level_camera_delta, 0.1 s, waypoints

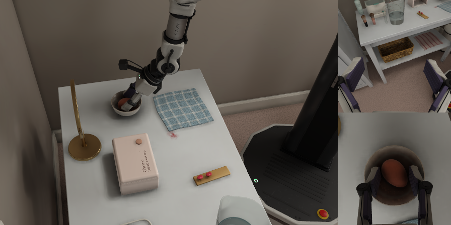R -91 869 819, -57 82 1, 1 0 100, 49. L 732 679 319, -93 35 5, 11 13 99, 96. Camera 912, 4 75 66, 100 -5 0

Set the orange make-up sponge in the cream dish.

R512467499500500500500 L500500500500500500500
